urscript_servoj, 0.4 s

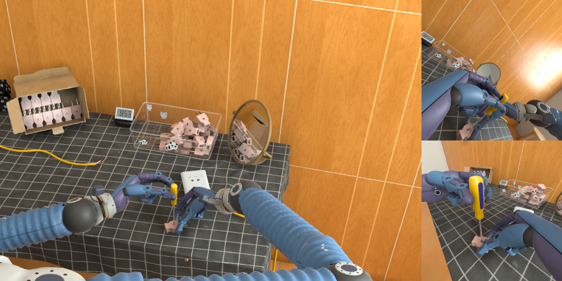R joints 80 66 -94 100 128 -33 -12, 677 -294 628, -31 56 -77, 88 47 -1, 15, tips 17 19 145, 16 61 142, 7 37 67, -9 32 59. L joints 45 16 -64 104 -21 -25 146, 667 -275 744, 10 -100 -1, -99 -10 -4, 13, tips 17 -27 145, 24 -55 142, 7 -55 143, -9 -29 61. Torso joints 216. Camera -521 -616 1936, 76 15 -64, 23 -97 3
servoj([1.3942, 1.1465, -1.6409, 1.7434, 2.2298, -0.5745, -0.2083]) # right
rq_move(223) # right
set_thumb([0.017, 0.019, 0.145]) # right
set_index([0.016, 0.061, 0.142]) # right
set_middle([0.007, 0.037, 0.067]) # right
set_ring([-0.009, 0.032, 0.059]) # right
servoj([0.7933, 0.2825, -1.1196, 1.8193, -0.3681, -0.4325, 2.5509]) # left
rq_move(226) # left
set_thumb([0.017, -0.027, 0.145]) # left
set_index([0.024, -0.055, 0.142]) # left
set_middle([0.007, -0.055, 0.143]) # left
set_ring([-0.009, -0.029, 0.061]) # left
set_torso([0.216])

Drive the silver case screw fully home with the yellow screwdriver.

servoj([1.3927, 1.1469, -1.6402, 1.7437, 2.2306, -0.5728, -0.2108]) # right
rq_move(255) # right
set_thumb([0.015, 0.029, 0.145]) # right
set_index([0.016, 0.052, 0.139]) # right
set_middle([0.007, 0.037, 0.066]) # right
set_ring([-0.009, 0.033, 0.059]) # right
servoj([0.9830, 0.3545, -1.2628, 1.7236, -0.1618, -0.1452, 2.5633]) # left
rq_move(255) # left
set_thumb([0.018, -0.057, 0.141]) # left
set_index([0.021, -0.040, 0.136]) # left
set_middle([0.005, -0.041, 0.135]) # left
